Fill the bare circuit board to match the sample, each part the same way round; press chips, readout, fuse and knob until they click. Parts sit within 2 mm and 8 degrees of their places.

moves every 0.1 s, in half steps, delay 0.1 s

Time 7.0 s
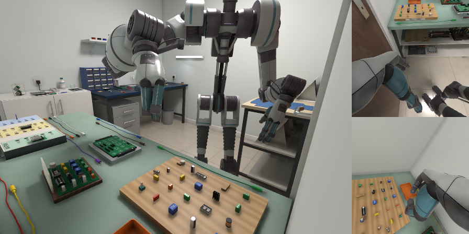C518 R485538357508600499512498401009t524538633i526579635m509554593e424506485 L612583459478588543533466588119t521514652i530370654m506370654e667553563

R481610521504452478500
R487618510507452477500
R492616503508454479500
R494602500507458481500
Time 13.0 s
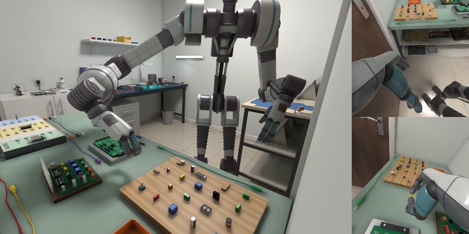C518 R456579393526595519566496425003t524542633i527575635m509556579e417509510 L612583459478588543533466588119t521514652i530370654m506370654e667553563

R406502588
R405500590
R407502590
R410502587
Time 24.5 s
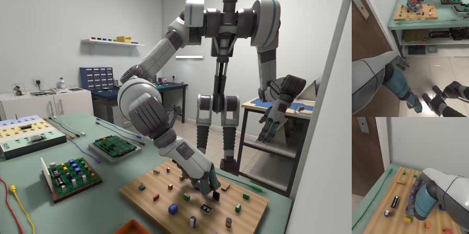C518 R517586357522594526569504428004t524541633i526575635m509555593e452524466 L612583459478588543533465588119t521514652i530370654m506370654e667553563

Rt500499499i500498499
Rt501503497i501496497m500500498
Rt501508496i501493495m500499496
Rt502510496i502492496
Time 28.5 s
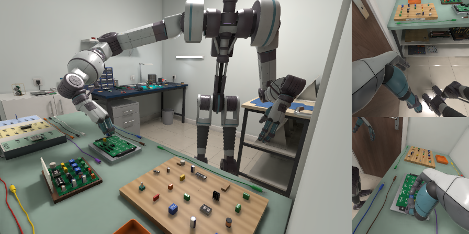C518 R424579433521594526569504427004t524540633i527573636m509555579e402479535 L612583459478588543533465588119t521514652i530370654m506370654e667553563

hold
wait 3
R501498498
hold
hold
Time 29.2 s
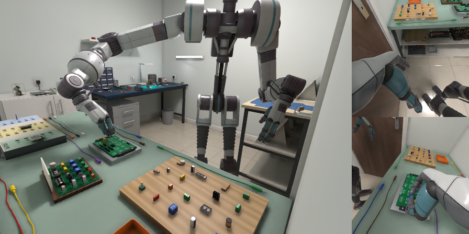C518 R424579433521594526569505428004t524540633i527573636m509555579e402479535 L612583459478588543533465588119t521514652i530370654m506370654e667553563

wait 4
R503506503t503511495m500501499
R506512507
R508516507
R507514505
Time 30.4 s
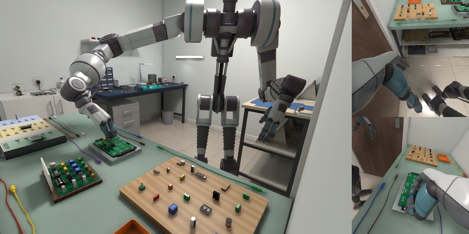C518 R426583434521594526569505428004t525540633i527573636m509556578e403482536 L612583459478588543533465588119t521514652i530370654m506370654e667553563

R500506500
R500506500
hold
hold
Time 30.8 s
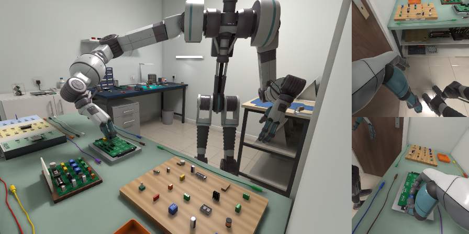C518 R426584434521594526569504427004t525540633i527573636m509556578e403482536 L612583459478588543533465588119t521514652i530370654m506370654e667553563

R499502502
hold
R497502501
R498502499
R501502498
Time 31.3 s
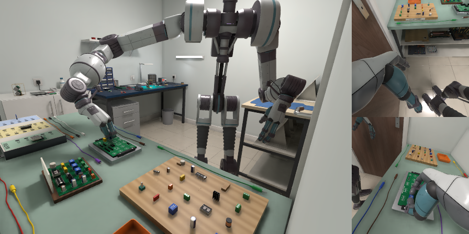C518 R425584434521594526569505428004t526540633i527573636m509556578e403482536 L612583459478588543533465588119t521514652i530370654m506370654e667553563

hold
R503502499
R503502499
R504502501
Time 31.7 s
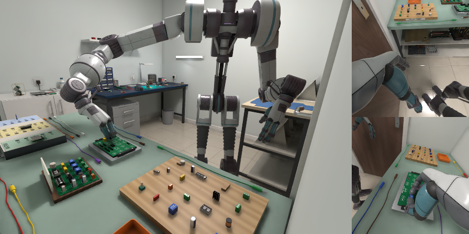C518 R426584434521594526569505428004t526540633i527573636m509556578e403483535 L612583459478588543533465588119t521514652i530370654m506370654e667553563

R503502503
hold
R499502504t500511495i501490494
hold
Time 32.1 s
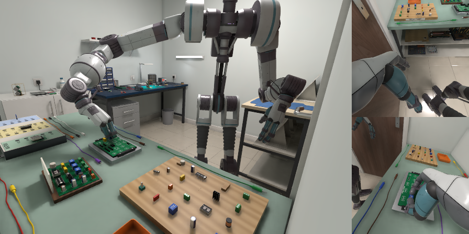C518 R426584434521594526569505428004t526540633i527574636m509556578e403482536 L612583459478588543533465588119t521514652i530370654m506370654e667553563

R497504501
R498504499
hold
R500504500
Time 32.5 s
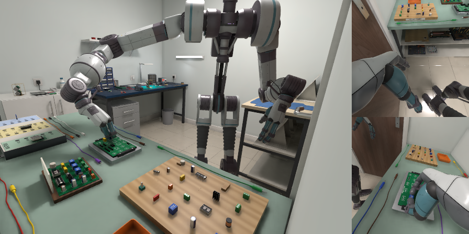C518 R426584434521594526569505428005t525540633i527574635m509556578e403482536 L612583459478588543533465588119t521514652i530370654m506370654e667553563

hold
hold
R500506500
hold
hold
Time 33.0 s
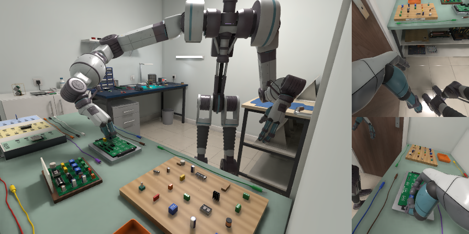C518 R426584434521594526569505427005t525540633i527574635m509556578e403483536 L612583459478588543533465588119t521514652i530370654m506370654e667553563

R500504500
R499502497
R501502498
R503502499
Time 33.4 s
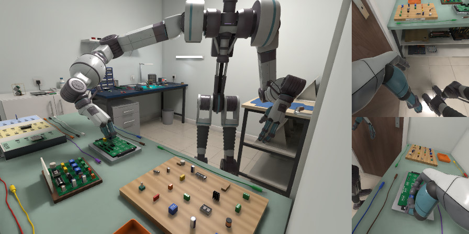C518 R426584434521594526569505428005t525540633i527574635m509556578e403483535 L612583459478588543533465588119t521514652i530370654m506370654e667553563

R504502501
R503500503
hold
R499500502
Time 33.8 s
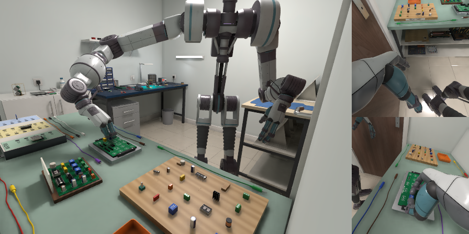C518 R426584434521594526569505428005t524540633i527574635m509556578e403482536 L612583459478588543533465588119t521514652i530370654m506370654e667553563

R497500501
R496500500
R494500498
hold
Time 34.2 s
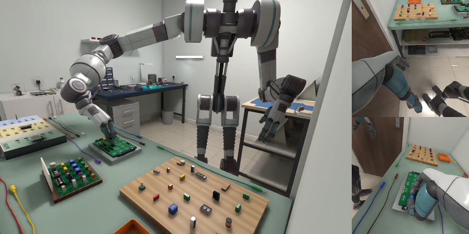C518 R426584434521594526569504428005t524540633i527574635m509556578e403483536 L612583459478588543533465588119t521514652i530370654m506370654e667553563

R499502497
R501502496
R503502499
R501502503
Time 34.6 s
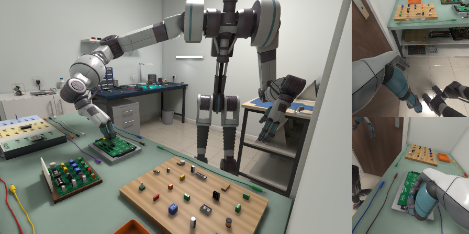C518 R425584434521594526569505428004t524540633i527573635m509556578e403483535 L612583459478588543533465588119t521514652i530370654m506370654e667553563

hold
R502500501
hold
hold
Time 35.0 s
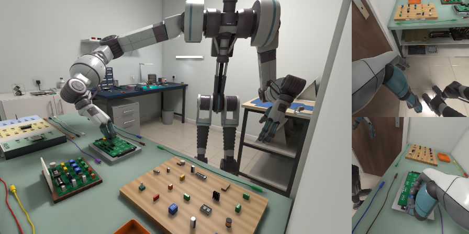C518 R426584434521594526569505428005t524540633i527574635m509556578e403483535 L612583459478588543533465588119t521514652i530370654m506370654e667553563

R500502500t501508497i501492497
Rt500503499i500497499
Rt500499500i500501500
hold
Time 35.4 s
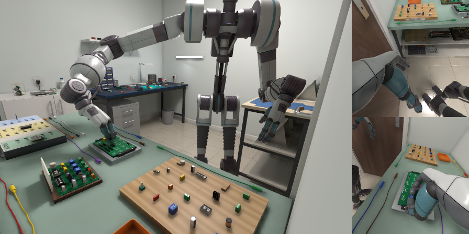C518 R426585434521594526569505428005t524540634i527573636m509556578e403483535 L612583459478588543533465588119t521514652i530370654m506370654e667553563

Rt500498500i500502500
Rt500498500i499504500m500499503
Rt500499500m500500507
Ri500502500m500500507
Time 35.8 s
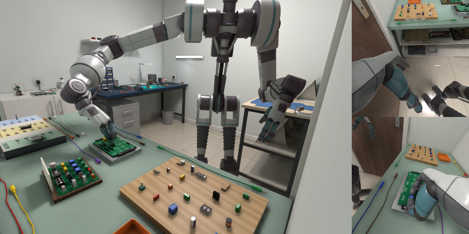C518 R426585434521594526569505428008t524538633i526577636m509555580e403483535 L612583459478588543533465588119t521514652i530370654m506370654e667553563

R499498502t500501500m500500507
R499496502m500499506
R500492500m500499506
R501488498500502500500t500502500i500498500m500499504
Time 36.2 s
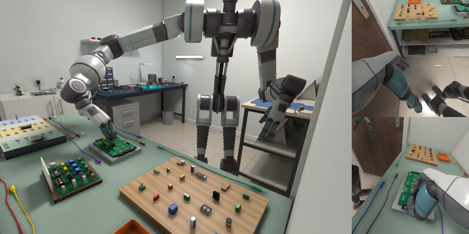C518 R426584434521594526569505428007t524539633i526578636m509555590e403483536 L612583459478588543533465588119t521514652i530370654m506370654e667553563

R508480490501508498500t500501499i500498499
R516476481499514497500t501505498i501495498m500500498
R534480462498526499500t500499500i500499500m500500501
R553488446498536499500t500502499i500497499m500500499e498492495
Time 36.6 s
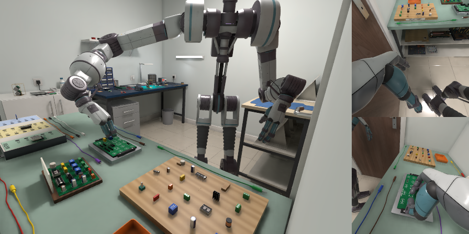C518 R428580431524594524564504423002t524542632i527574634m509554591e402480536 L612583459478588543533465588119t521514652i530370654m506370654e667553563

R571496427498546499500t500499501i500501501m500500502e502506490
R581498413498552499500t500500501m500500501e505518482
R579502417498552499500
R572502425496548499500
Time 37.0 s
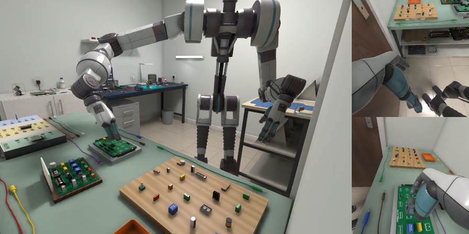C518 R443579416531594516536504407003t524541633i527575635m509554593e403483532 L612583459478588543533465588119t521514652i530370654m506370654e667553563

R567498432496544500500
R567498434496542500500
R567500434496542500500
R570502431496544500500
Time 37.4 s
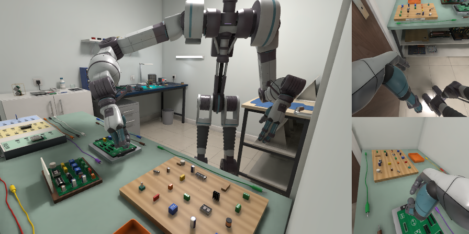C518 R456579402534594504506503400003t524541633i527575635m509554593e406491527 L612583459478588543533465588119t521514652i530370654m506370654e667553563

R573500428495546502500
R575498424495546502500
R569500428497544503500
R559502437497540503500
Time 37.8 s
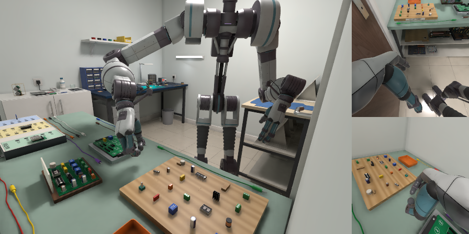C518 R471579387534594492475501403003t524541633i527575635m509554593e417513521 L612583459478588543533465588119t521514652i530370654m506370654e667553563

R545506451497532503500
R535510466497524501500
R521514480499516502500
R511514489499510502500
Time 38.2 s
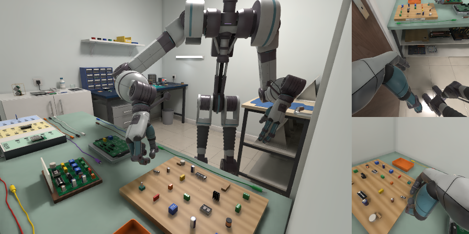C518 R479580377532593484456500410003t524541633i527575635m509554593e428526516 L612583459478588543533465588119t521514652i530370654m506370654e667553563

R504510495499506502500
hold
hold
hold
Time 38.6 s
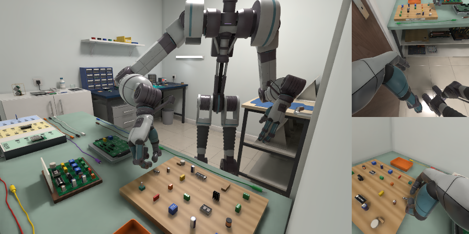C518 R480582376530594483453499412003t524541633i527575635m509554593e429528516 L612583459478588543533465588119t521514652i530370654m506370654e667553563

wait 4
R512506492
R521514485
R523520485499502502500
R514518491
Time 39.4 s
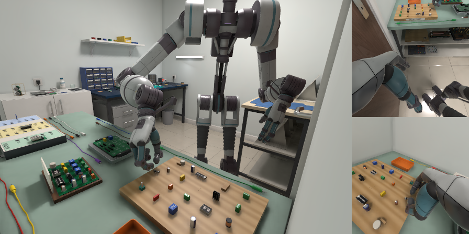C518 R483584375530594483453500412003t524541633i527575635m509554593e433531513 L612583459478588543533465588119t521514652i530370654m506370654e667553563

R508516497500500500500
R501512498t500502500i500498500
R498508499t500505500i500495500
R500506500t500505500
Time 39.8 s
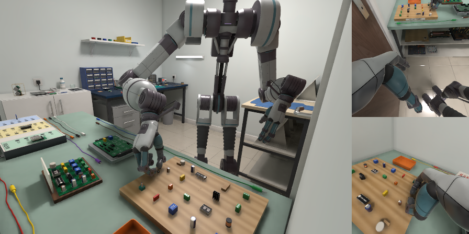C518 R484587374530594483452499412002t524542633i527574635m509554593e434532513 L612583459478588543533465588119t521514652i530370654m506370654e667553563

R500504500t500504500i501495500
Rt500503500i501495500
Rt500503500i501495500
Rt500501498i500498498m500500499
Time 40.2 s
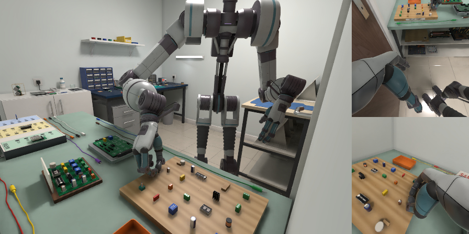C518 R484588374530594483452499412000t524546634i528569636m509554593e434533513 L612583459478588543533465588119t521514652i530370654m506370654e667553563

Rt501506496i501495496m500500497
Rt501510494i501492494m500499496
Ri502491495m500500496
Rt502511495i502490495m500500496
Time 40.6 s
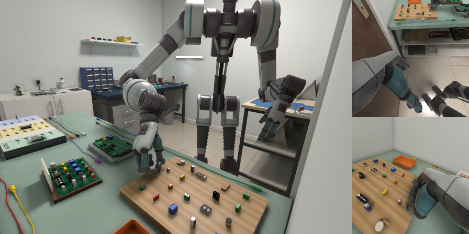C518 R484588374530594483452499412000t524546633i527569635m509554590e434533513 L612583459478588543533465588119t521514652i530370654m506370654e667553563

Rm500500496
Rm500500496
Rm500500496
R500498500
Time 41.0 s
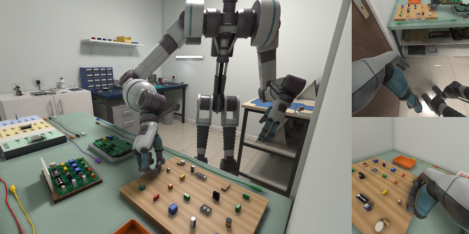C518 R484588374530594483452499412000t524546634i528569636m509554584e434533513 L612583459478588543533465588119t521514652i530370654m506370654e667553563

R500494500m500500496
R500488500
R499484502
R496474505500502500500m500502498
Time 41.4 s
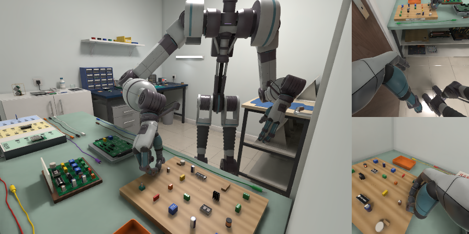C518 R484586374530594483452499412000t524546634i528568636m509554580e434532513 L612583459478588543533465588119t521514652i530370654m506370654e667553563

R487464512500504500500
R462466530500508500500
R438478553500512500500
R417492575500516500500
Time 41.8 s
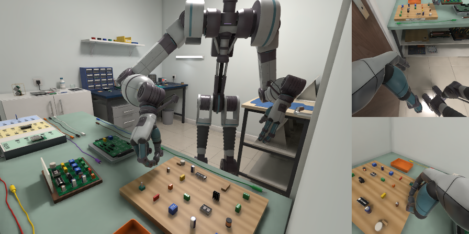C518 R479580378529594481449499414000t524546634i528568636m509556578e429528519 L612583459478588543533465588119t521514652i530370654m506370654e667553563

R402498586500518500500
R396500591501518498500e444428594
R396502591501518498500e446418590
R402502586500518500500e453416583
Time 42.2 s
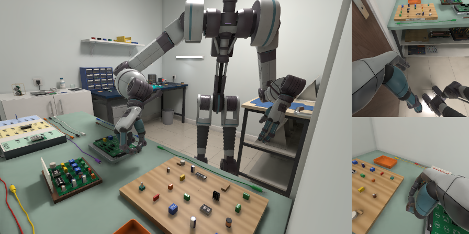C518 R459579395527594477438499421000t524546634i528568636m509556578e418514539 L612583459478588543533466588119t521514652i530370654m506370654e667553563

R408502582502518501500e464422572
R416500573502516501500e471428564
R425502565502514501500e478436551
R441506552502510501500
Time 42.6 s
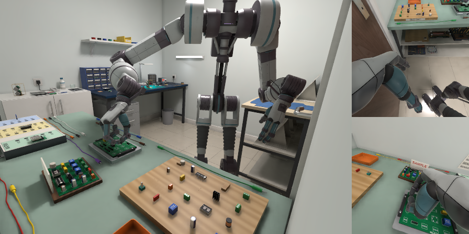C518 R441579411525594475430499429000t524546634i528568636m509556578e411499552 L612583459478588543533466588119t521514652i530370654m506370654e667553563

R457508539500508500500
R471512525500506500500
R483514515502504501500
R492510505
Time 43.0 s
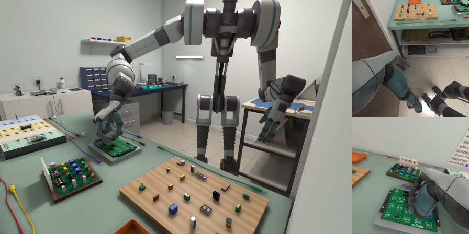C518 R433581418524593473426499433000t524546634i528568636m509556578e411495558 L612583459478588543533465588119t521514652i530370654m506370654e667553563

hold
hold
hold
hold
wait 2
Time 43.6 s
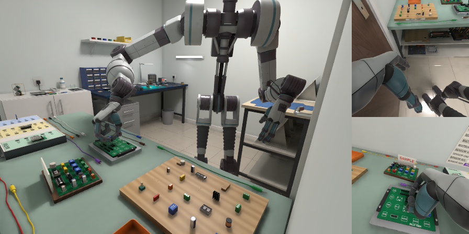C518 R432582419523594474426500433000t524546634i528568636m509556578e411495558 L612583459478588543533465588119t521514652i530370654m506370654e667553563

R506506496
R511510494
R508512495
R503510499
R500510500
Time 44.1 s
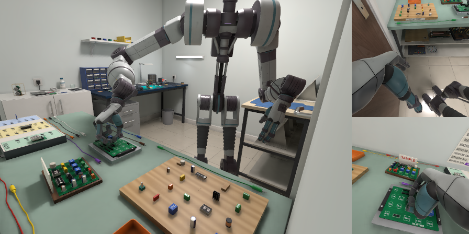C518 R433584418523594474426500433000t524546634i528568636m509556578e412499557 L612583459478588543533465588119t521514652i530370654m506370654e667553563

hold
R500504500
R500506500
hold
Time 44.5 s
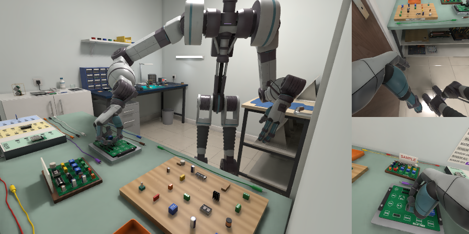C518 R433585418523594474426500433000t524546634i528569636m509556578e412499557 L612583459478588543533465588119t521514652i530370654m506370654e667553563

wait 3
R498502499
R499502502
R501502503
R502502501
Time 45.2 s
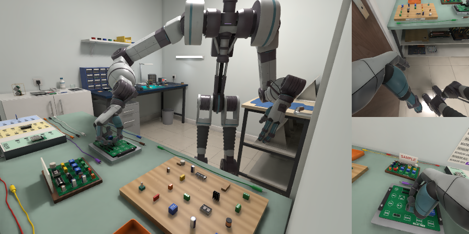C518 R433585418523594474426500433000t524546634i528569636m509556578e412499557 L612583459478588543533465588119t521514652i530370654m506370654e667553563

R503502497
hold
R503504497
hold
R503504499
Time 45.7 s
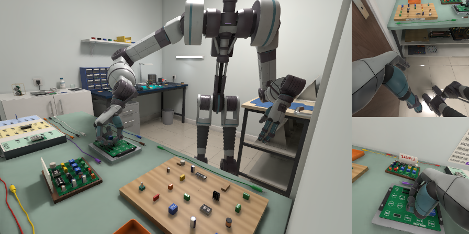C518 R434585418523594474426500433000t524546634i528569636m509556578e413500557 L612583459478588543533465588119t521514652i530370654m506370654e667553563

hold
hold
R500506500t501505497i501495497
R499508502t500499500i500499500
Ri500501500
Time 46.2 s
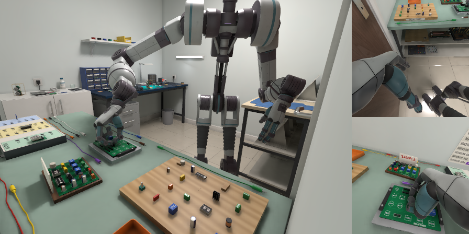C518 R434585418523594474426499433000t525546633i528569636m509556578e413500557 L612583459478588543533465588119t521514652i530370654m506370654e667553563

hold
Rt500498500i500502500
Rt500498500
Rt500495500i499506500m500500501
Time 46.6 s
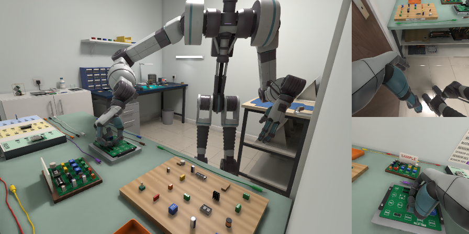C518 R434586418523594474426500433000t524544633i528571636m509556578e413501557 L612583459478588543533465588119t521514652i530370654m506370654e667553563

Rt500497500i499506500m500499506
R498496499i499503500m500500507e496494499
R498494499m500500507e494490498
R500492500m500500507e496492499
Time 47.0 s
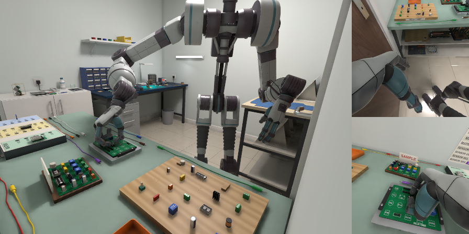C518 R433585418523594474426500433004t524541633i527575636m509556586e412500557 L612583459478588543533465588119t521514652i530370654m506370654e667553563

R500490500t500503500i500498500m500499507e497492503
R502492501t500505500i501494500e496492499
R502494501t500505500
R501498498t500504500i501494500
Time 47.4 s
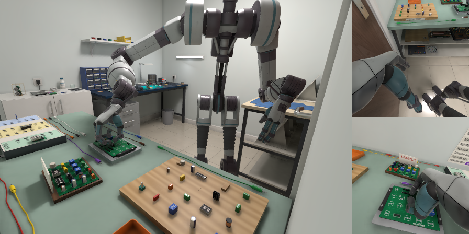C518 R434583418523594474426499433000t524545633i527570636m509555592e412498557 L612583459478588543533466588119t521514652i530370654m506370654e667553563

R500508500t500503500i500495500
R500512500t500503500
R500514500t500504500
R500518500
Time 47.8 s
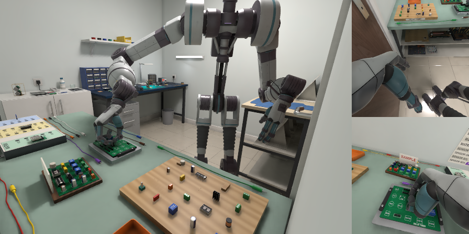C518 R434584418523594474426499433000t525549633i528566636m509555592e412499557 L612583459478588543533466588119t521514652i530370654m506370654e667553563

R500524500t500501499i501497498
R500526500t500504497i501493496m500500497
R500522500t501508496i502489494m500499496
R500522500t501509496m500500496
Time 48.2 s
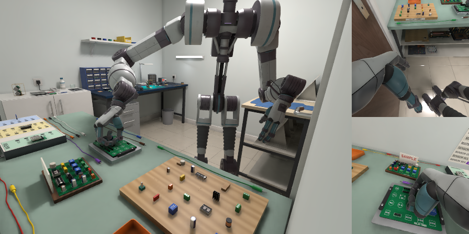C518 R434586417523594474426499433000t525549631i528564634m509554590e413501557 L613583459478588543533465588119t521514652i530370654m506370654e667553563

Rt501509497m500500496
R499512502m500500496
R499504502m500500496
R500494500m500500496
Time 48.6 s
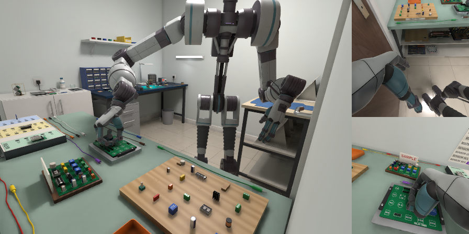C518 R434586418523594474426500433000t525550631i528564634m509554585e413501557 L613583459478588543533465588119t521514652i530370654m506370654e667553563

R500484500m500500496e491482496
R500484500500500500500m500500496
Rm500501497
Rm500501498
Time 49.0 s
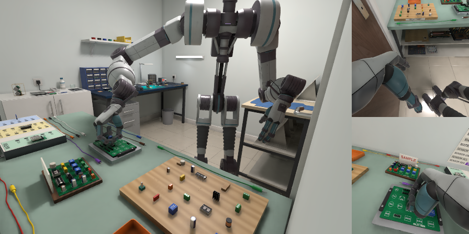C518 R434584418523594474426500433000t525550632i528564635m509555580e412498556 L612583459478588543533466588119t521514652i530370654m506370654e667553563

Rm500501499
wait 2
Rt501506497i502493496m500501498
R499502502t500502499i501497498m500501497
Rt500498501i500501500
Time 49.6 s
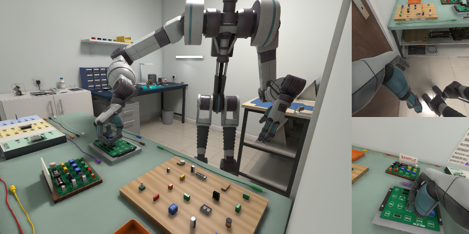C518 R434584418523594474426500433000t525550632i529564635m509557577e412498556 L612583459478588543533466588119t521514652i530370654m506370654e667553563

Rm500499503
Rm500498506
Rm500498506
R501494498t500499500m500499504
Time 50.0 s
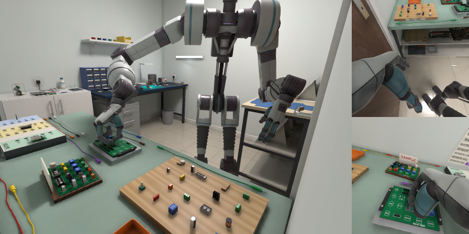C518 R434584418523594474426500433000t524548632i528566635m509555582e412498556 L612583459478588543533465588119t521514652i530370654m506370654e667553563

R506482496t499496500i499504500m500500506
R520476488t500494501i499509501m500500508
R542480475t500494501i499510501m500501508
R567488460i499506500m500500505
